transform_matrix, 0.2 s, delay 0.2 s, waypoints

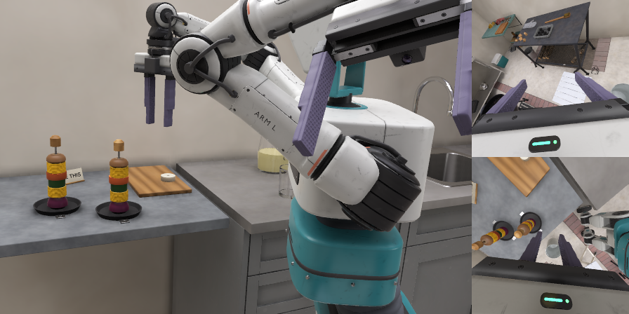R 463 -316 268, 0 0 -100, -90 43 0, 44. L 131 486 424, 24 71 -66, 78 -55 -31, 128. Base. Camera 243 891 494, 1 -97 -25, -100 -3 6
right matrix: -0.431 -0.903 0.003 0.463 -0.903 0.431 0.001 -0.316 -0.002 -0.002 -1.000 0.268; gripper: 0.044
left matrix: 0.582 0.778 0.238 0.131 0.437 -0.546 0.715 0.486 0.686 -0.312 -0.658 0.424; gripper: 0.128
base: 0.000 0.000 0.000

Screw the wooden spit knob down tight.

done
